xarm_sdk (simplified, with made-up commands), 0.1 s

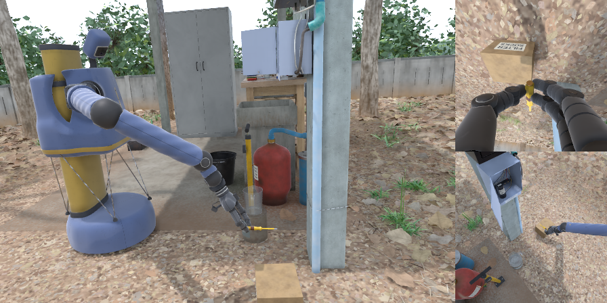R 932 -550 348, 50 -5 -86, -3 100 -8, 7, tips 0 -19 177, 15 10 177, -15 10 177. Camera 1035 -1832 1055, -12 96 -27, 99 11 -7
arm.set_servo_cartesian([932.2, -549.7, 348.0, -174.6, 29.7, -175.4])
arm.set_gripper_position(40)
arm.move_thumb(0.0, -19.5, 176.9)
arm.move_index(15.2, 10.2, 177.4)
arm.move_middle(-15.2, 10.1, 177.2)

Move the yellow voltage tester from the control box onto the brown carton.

arm.set_servo_cartesian([934.4, -592.1, 318.6, -175.3, 30.6, -175.4])
arm.set_gripper_position(1)
arm.move_thumb(0.0, 11.2, 161.9)
arm.move_index(15.2, -13.2, 165.0)
arm.move_middle(-15.2, -9.1, 167.8)
